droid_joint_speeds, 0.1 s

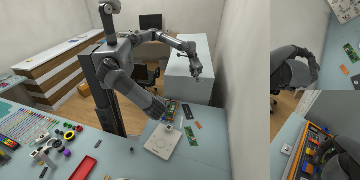R joints 57 30 -115 98 -4 -30 79, 348 79 22, 0 0 -100, 44 90 0, 5, tips 17 31 108, 25 61 109, 6 44 68, -13 40 60. L joints 55 75 -59 115 96 -45 -22, 564 149 315, 8 -4 -100, -39 92 -7, 0, tips 35 -77 94, 30 -110 121, 6 -40 64, -13 -37 59. Torso joints 791. Base. Camera 386 -788 877, -24 78 -58, 97 20 -12

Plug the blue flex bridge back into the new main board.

[0.07, 0.04, -0.01, 0.11, 0.05, -0.05, -0.01, 1.00, 0.000, 0.000, 0.000, 0.000, 0.000, 0.000, 0.000, 0.000, -0.017, 0.000, 0.010, -0.017, 0.00, 0.00, 0.00, 0.01, 0.00, 0.00, 0.00, 1.00, 0.000, 0.000, 0.000, 0.000, 0.000, 0.000, 0.000, 0.000, 0.000, 0.000, 0.000, 0.000, 0.000, 0.000, 0.000, 0.00]
